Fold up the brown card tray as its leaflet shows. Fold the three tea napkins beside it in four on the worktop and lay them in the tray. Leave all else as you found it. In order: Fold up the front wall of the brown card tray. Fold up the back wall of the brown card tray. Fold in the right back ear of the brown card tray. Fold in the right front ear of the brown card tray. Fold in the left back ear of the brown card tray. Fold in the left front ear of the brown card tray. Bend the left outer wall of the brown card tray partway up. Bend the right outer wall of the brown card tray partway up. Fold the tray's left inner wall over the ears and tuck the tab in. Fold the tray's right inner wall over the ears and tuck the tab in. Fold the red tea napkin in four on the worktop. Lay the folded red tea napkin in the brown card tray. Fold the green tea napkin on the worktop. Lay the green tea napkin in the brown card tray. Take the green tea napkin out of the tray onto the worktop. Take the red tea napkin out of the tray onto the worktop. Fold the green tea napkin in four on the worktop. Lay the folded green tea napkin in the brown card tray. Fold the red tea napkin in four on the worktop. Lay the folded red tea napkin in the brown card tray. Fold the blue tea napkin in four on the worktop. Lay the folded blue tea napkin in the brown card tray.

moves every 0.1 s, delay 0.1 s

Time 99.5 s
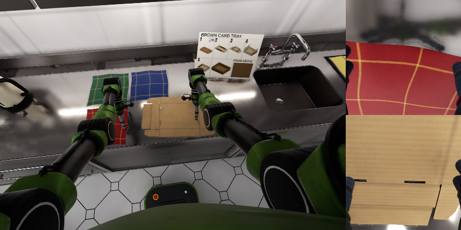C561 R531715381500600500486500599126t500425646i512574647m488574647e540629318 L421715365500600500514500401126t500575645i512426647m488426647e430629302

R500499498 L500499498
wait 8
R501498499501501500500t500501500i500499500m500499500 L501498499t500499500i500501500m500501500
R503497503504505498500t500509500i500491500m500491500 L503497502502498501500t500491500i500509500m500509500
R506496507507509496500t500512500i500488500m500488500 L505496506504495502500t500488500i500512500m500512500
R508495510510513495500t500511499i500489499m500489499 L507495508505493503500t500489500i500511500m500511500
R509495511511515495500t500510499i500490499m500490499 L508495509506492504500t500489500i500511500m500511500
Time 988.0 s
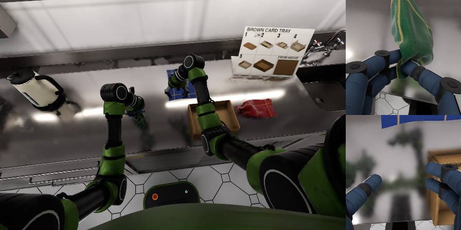C561 R507679380500600500599500511056t500463646i512536647m488536647e543643300 L452674349476596516597522514000t500505642i512494645m488495646e445653259

L503498499501501514500
L503498499501500512500
L502498499501500511500
L501499499501500508500
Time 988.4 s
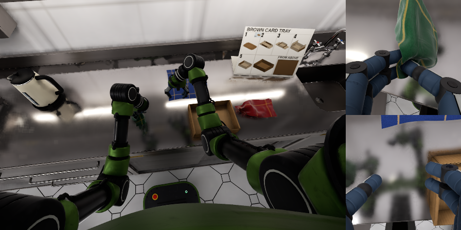C561 R507679380500600500599500511056t500463646i512536647m488536647e543643300 L453674350463591518593535514000t500505642i512494645m488495646e447653259

L500501499
L493507498500501503500
L485515497
L478522495
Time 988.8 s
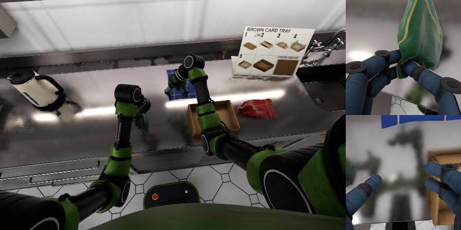C561 R506679380500600500599500511056t500463646i512536647m488536647e543643300 L452675350457589518590541514000t500505642i512494645m488495646e448653259

L474526495500500500500
L476525495500500498500
L479522496500499496500
L484518496500499494500
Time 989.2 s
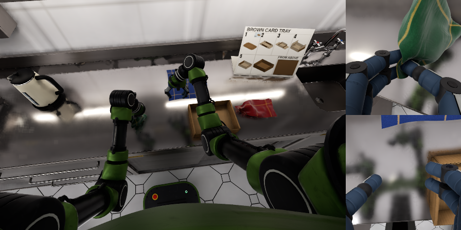C561 R507679380500600500599500511056t500463646i512536647m488536647e543643300 L444682348458589518591540513000t500505642i512494645m488495646e446654255

L487515497500499492500
L489513497500499491500
L490511498499499491500
L493508498500500493500
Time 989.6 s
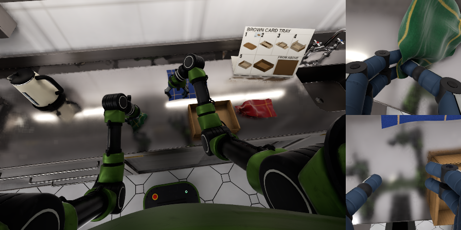C561 R507679380500600500599500511056t500463646i512536647m488536647e543643300 L440688348465592517593533514000t500505642i512494645m488495646e444655253

hold
L499501499500500498500
hold
hold
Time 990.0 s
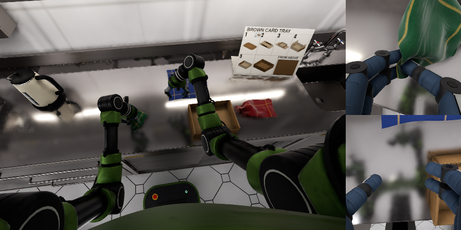C561 R507679380500600500599500511056t500463646i512536647m488536647e543643300 L439689348470594517595528514000t500505642i512494645m488495646e444655252

hold
R500498497502500501500t500504500i500496500m500496500 L501496499
R501496494504500501500t500505500i500495500m500495500 L502493500
R501495492506500501500t500505500i500495500m500495500 L502491500501500500500
R501495491506500501500t500505500i500495500m500495500 L503490500
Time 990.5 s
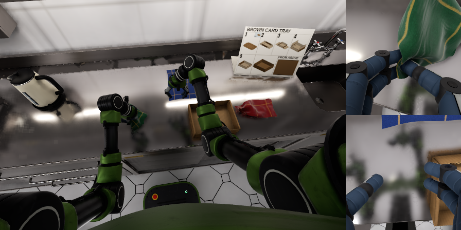C561 R507679380500600501599500511051t500466646i512534647m488533647e543643299 L439689348470594517595528514000t500505642i512494645m488495646e444655253

R500495491507499501500t500504499i500497499m500497499 L503489500501501501500
R499495491507499501500t500513497i500490498m500490498 L503488501501501501500
R498495490508499501500t500504499i500497499m500497499 L503488502
R498495490508499501500t500510498i500492499m500492499 L503487502501500501500
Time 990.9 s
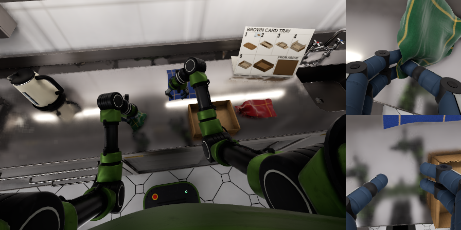C561 R507677378499600508599500512038t500473645i512528646m488527646e544646294 L440685348470594518595528514000t500505642i512494645m488495646e444655254

R497495489509499501500t500494501i500503501m500503501 L503487503501500501500
R496495488509499501500 L503486503502500502500
R496496486510498501500t500493502 L503485504
R495495486511498502500 L503484504502501502500
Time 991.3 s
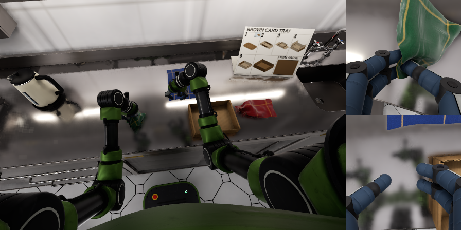C561 R506676375498598517599500513035t500474644i512526646m488526646e545649288 L441682349469593519595529514000t500505642i512494645m488495646e444654255

R494496485512498502500 L504483504501501502500
R493496485512498502500 L504484505501501503500
R492497484512497502500 L503483505501501503500
R492497484513497502500 L503483506502501503500
